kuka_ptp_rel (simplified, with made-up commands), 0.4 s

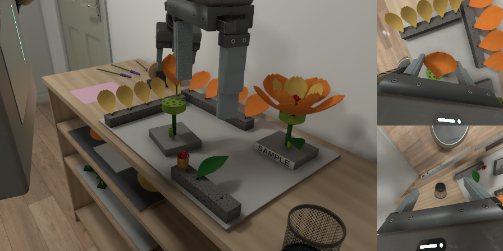R joints 142 37 -102 138 -70 42 -166, 343 -217 1243, 0 0 -100, 0 100 0, 110. L joints 126 16 -129 116 -75 19 71, 479 265 1112, 3 38 -92, 96 -25 -8, 73. Torso joints 810. Base. Camera 201 -524 1371, 33 82 -47, 93 -37 1

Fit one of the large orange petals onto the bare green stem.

R: PTP_REL {A1 0.01, A2 0.01, A3 -0.02, A4 -0.03, A5 -0.02, A6 0.02, A7 -0.06}
L: PTP_REL {A1 -1.03, A2 2.37, A3 -1.38, A4 1.42, A5 0.18, A6 -3.11, A7 -0.13}
L: GRIP(72.8)
